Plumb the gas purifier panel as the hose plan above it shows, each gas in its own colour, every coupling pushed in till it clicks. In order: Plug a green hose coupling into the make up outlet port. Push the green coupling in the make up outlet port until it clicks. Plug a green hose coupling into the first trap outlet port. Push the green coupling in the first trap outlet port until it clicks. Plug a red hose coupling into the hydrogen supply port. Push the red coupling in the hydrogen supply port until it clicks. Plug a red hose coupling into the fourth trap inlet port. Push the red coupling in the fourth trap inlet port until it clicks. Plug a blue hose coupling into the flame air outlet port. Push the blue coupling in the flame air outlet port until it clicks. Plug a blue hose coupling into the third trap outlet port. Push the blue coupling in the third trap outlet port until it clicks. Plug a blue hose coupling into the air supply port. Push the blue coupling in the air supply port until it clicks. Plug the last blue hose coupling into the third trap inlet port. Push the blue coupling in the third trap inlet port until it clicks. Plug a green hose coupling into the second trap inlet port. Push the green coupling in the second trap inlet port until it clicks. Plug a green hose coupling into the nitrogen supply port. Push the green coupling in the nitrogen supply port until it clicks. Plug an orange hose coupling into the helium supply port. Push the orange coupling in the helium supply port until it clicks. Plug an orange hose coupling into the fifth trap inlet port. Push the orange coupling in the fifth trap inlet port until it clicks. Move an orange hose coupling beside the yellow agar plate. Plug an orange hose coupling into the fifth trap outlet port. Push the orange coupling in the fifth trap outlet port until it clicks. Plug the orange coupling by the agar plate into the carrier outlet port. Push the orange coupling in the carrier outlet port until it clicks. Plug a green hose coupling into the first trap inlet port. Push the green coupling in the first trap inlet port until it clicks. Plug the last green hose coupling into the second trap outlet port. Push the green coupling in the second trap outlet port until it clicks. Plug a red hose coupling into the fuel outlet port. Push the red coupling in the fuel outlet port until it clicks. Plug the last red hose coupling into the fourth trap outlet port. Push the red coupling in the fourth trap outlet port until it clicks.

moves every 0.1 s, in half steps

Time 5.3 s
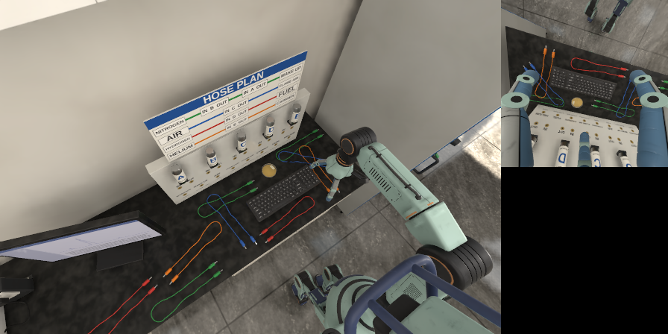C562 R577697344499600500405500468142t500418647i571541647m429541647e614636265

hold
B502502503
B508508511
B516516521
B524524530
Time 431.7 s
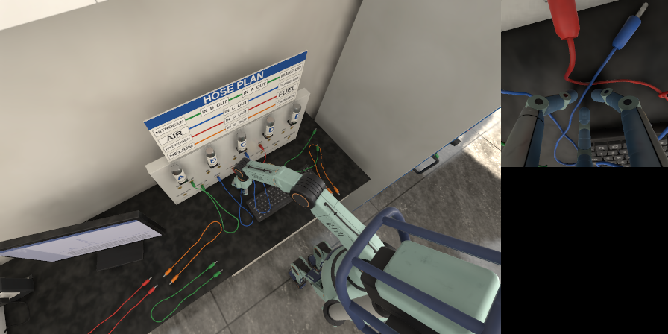C562 R490798375495600501599505485026t500479647i518510647m482510647e553693329

R500506500
R500506500
R500508500
R500508500
R500500500
hold
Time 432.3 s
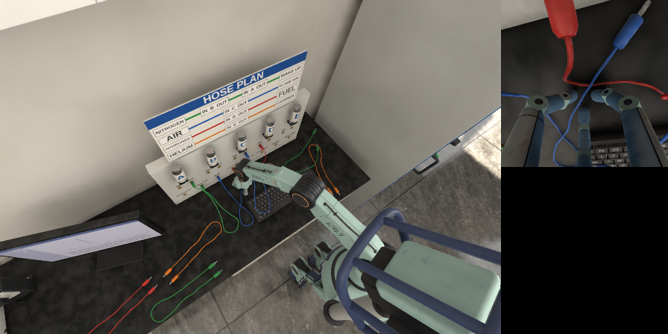C562 R491799375495600501599505485026t500479647i518510647m482510647e553693329

hold
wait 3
R500502500500500502500t500505500i495498500m505498500
hold
Rt500505500i495497500m505497500
Rt500505500i495497500m505497500
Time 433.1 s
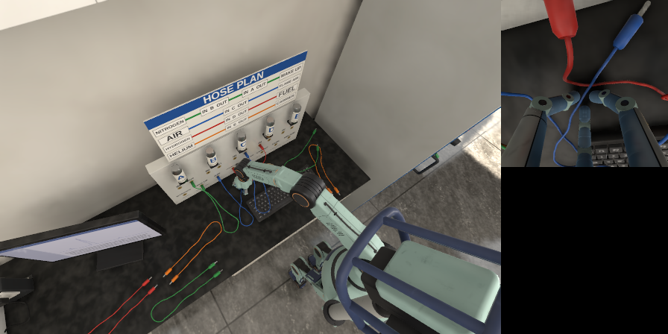C562 R491799375494600501599506485018t500483647i515509647m485509647e553693329

Rt500505500i495497500m504497500
Rt500505500i495497500m505497500
Rt500505500i495497500m505497500
Rt500505500i495497500m505497500
Rt500506499i495497499m506497499
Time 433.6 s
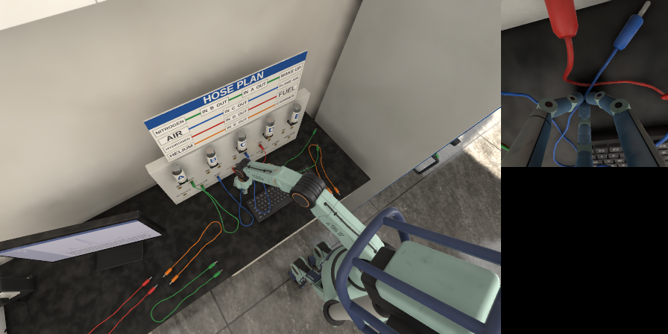C562 R491799375494600501599506485006t500489648i509505648m490506648e553693329

Rt500507499i494496499m507496499
R500502500t500508499i493496499
R500498496t500505498i494496497m506496497
R498490486t500512494i486492492m514492492
R496482474t500517490i479488486m521488486
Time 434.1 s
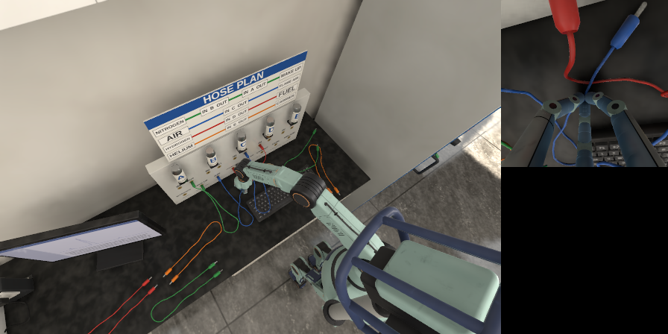C562 R491798375494600501599506485003t500491649i508505649m492505649e554691328

R494472464t500519490i477487485m522487485
R492466458i478487485
R494466462m517488488
R496472470
R498484482
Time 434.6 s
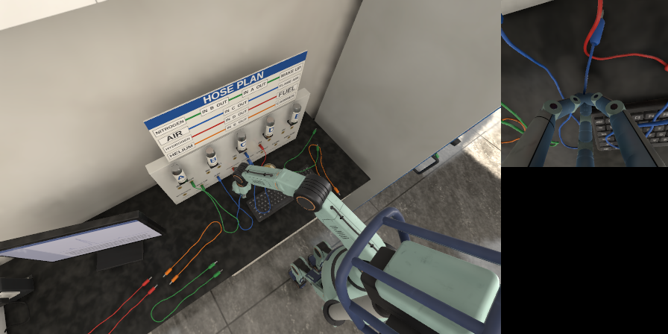C562 R489790364494600501599506485000t500492648i506503648m497504647e554682323

R498494494
hold
hold
hold
R502484490
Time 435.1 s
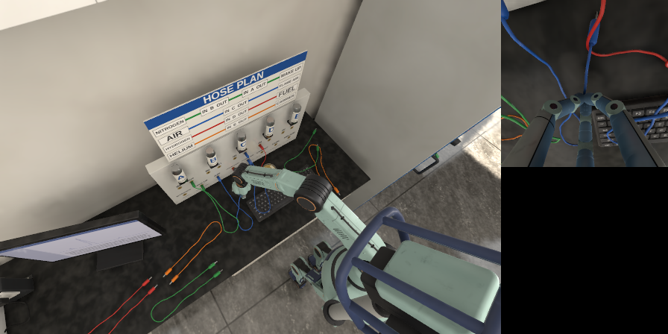C562 R489789363494600501599506485000t500492648i506503648m497504647e554681322

R504468478500498500500
R508456464500492500500
R512452456500488500500
R512460460500484500500
R512472468500480498500
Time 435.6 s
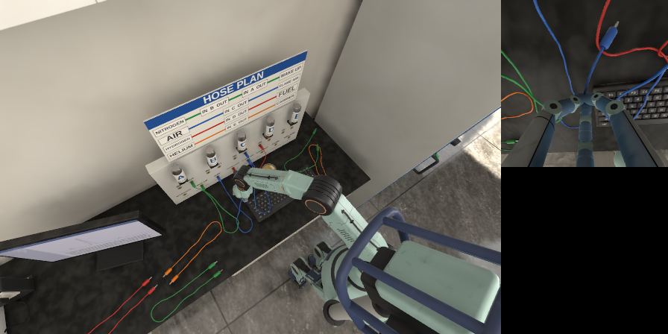C562 R491778354494600501600506493000t500492648i506503648m497504647e558670316

R510478470498480498500
R510478470498480500500
R510480470500480500500
R512482468500480500500
R512484466498480498500
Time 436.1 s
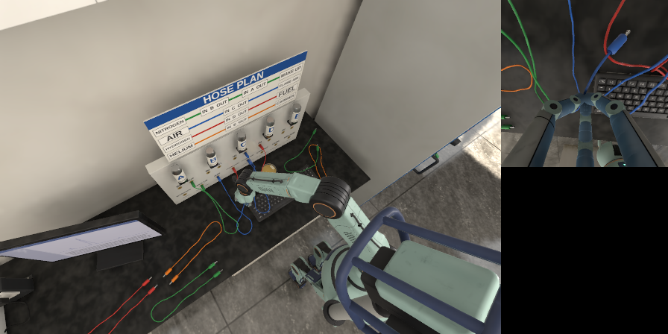C562 R494773346494600500599506512000t500493648i506503648m496504647e562664312

R510482466498478498500
R510484466500480500500
R512486466500480500500
R510486466500480500500
R510488468500480500500
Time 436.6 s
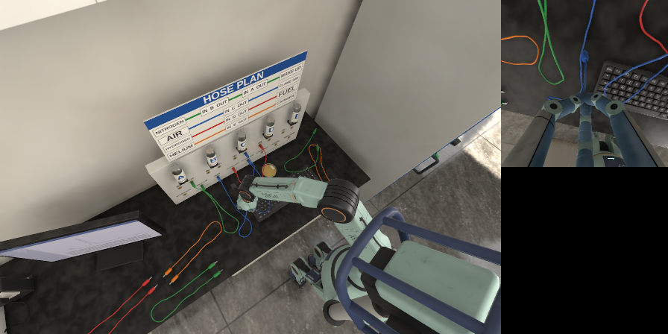C562 R497769337494600499595506530000t500493648i506503648m496504647e566658307

R510490466498480500500
R508490466498480500500
R508490466500480500500
R508492466500480498500
R508494466500480498500
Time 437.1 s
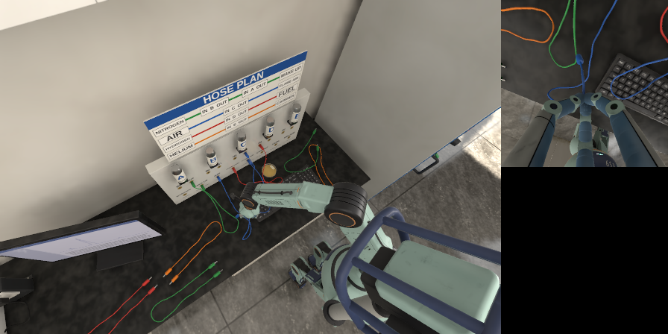C562 R499766327495600498587506549000t500493648i506503648m496504647e568654303

R506494466500480500500
R506494466498480500500
R506496468498480500500
R504496470500480500500
R502498468500480500500
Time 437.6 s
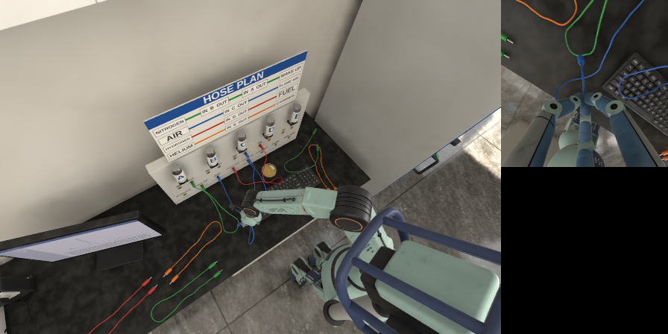C562 R501765318496600497576506565000t500493648i506503648m496504647e570651299

R502498470500480500500
R500500470500478500500
R500500472500480500500
R500500472498480500500
R498500472498480500500
